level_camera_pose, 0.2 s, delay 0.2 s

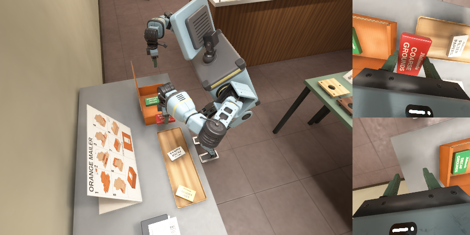R -147 837 1117, 1 100 0, 25 -1 -97, 60. L -58 871 660, -6 100 -2, 21 -1 -98, 62. Base. Camera 1000, 0 80 60, 100 -1 0
R463709529501600500525499403060 L486718415494600498521499402062 B500500500

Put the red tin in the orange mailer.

L473718437494600498524499403059
